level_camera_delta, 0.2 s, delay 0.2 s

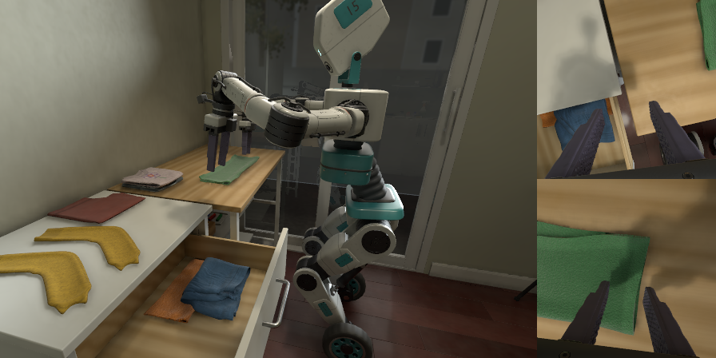R -112 361 1423, -3 99 -14, 30 14 94, 46. L -163 258 839, -15 99 4, 33 1 94, 61. Base. Camera 1163, 1 34 94, 100 -3 0

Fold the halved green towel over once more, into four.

R502520500500493501497 L502498491501490501500
